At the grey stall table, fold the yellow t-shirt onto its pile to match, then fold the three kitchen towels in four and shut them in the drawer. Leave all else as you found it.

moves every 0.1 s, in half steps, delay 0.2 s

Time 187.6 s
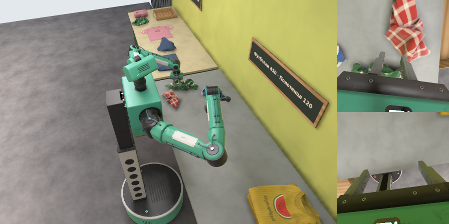C543 R553770513509600502524500403110e540735422 L499840699500600500401500517036e412751703

hold
hold
hold
hold
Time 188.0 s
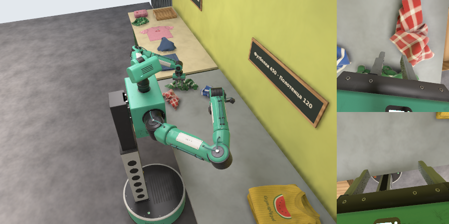C543 R557770511509600502524500403110e544735419 L503840697500600500401500517036e415751701

hold
hold
hold
hold
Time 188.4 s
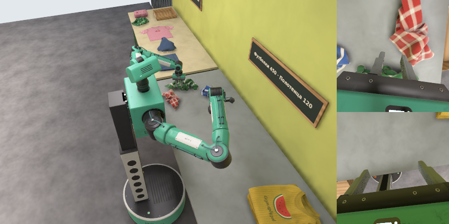C543 R557770511509600502524500403110e544735420 L503840697500600500401500517036e416751701

hold
hold
L500512498
L500528498
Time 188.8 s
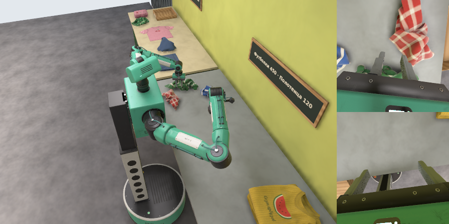C543 R556770511509600502524500403110e544735420 L503840697500600500401500517036e415751701

L500542498500500502500
L500550500
L502556500502500502500
L502560500502500502500
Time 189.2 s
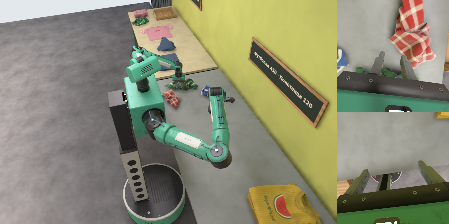C543 R556770511509600502524500403110e544735420 L503845697499600500401499517036e418752701

L502564498500500504500
L500562498
L500562498
L500562498502500500500
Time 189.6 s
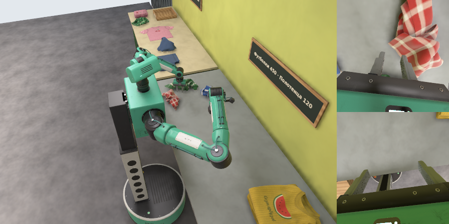C543 R556770511509600502524500403110e544735420 L503858697497600500401497517036e424756702

L500556498
L500548500
L500536500
L498526498
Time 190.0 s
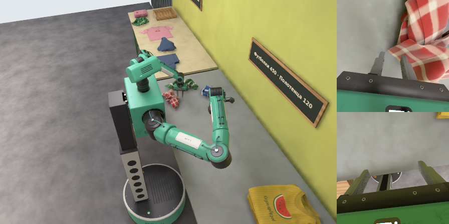C543 R556770511509600502524500403110e544735420 L504871697496600500401496517036e430762702

L498514498
hold
L498498498
hold
